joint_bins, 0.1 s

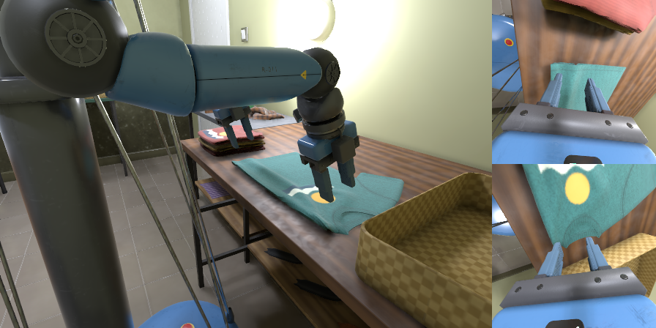R joints -6 -29 118 -2 -70 97, 329 -197 87, 34 0 -94, 94 -1 34, 45. L joints -6 -28 117 -2 -70 -83, 330 194 87, 33 -1 -94, 94 0 33, 45. Torso joints 792. Base. Camera -56 -548 324, 44 82 -35, 88 -48 -2

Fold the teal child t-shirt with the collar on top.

130 140 121 129 116 126 134 129 139 121 129 117 126 133 128 128 128 128
